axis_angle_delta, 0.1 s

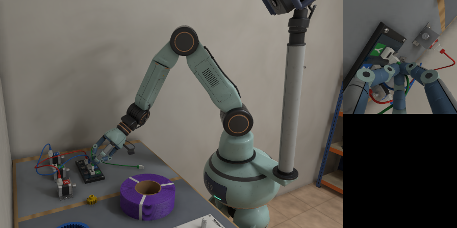R 485 -198 69, 74 8 -67, 65 14 74, 0, tips 0 -8 146, 6 2 148, -6 2 148. Base. Camera 717 724 552, -50 -82 -29, -86 51 6

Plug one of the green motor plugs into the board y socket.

position: 0.0 0.1 -0.2; rotation: -0.09 -1.00 0.00 1.1; thumb: 0.0 0.6 -0.3; index: -1.1 -0.5 -0.7; middle: 1.2 -0.5 -0.7
